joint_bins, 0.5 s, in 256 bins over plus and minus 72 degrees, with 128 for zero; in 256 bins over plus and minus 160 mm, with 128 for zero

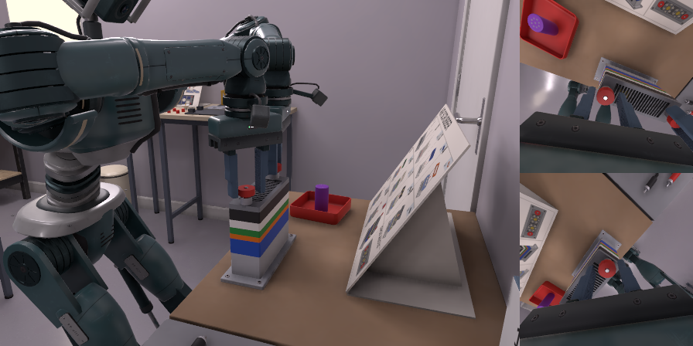R joints 107 51 -97 112 -78 91 109, 416 -208 170, 0 0 -100, -75 -66 0, 40. L joints 111 1 -104 80 -66 81 74, 437 -66 169, -1 1 -100, -1 -100 -1, 39. Torso joints 354. Base. Camera 573 -824 393, -20 93 -30, 98 21 -1

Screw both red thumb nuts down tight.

123 128 134 128 126 131 23 94 138 125 115 129 141 118 229 92 129 128 128 128
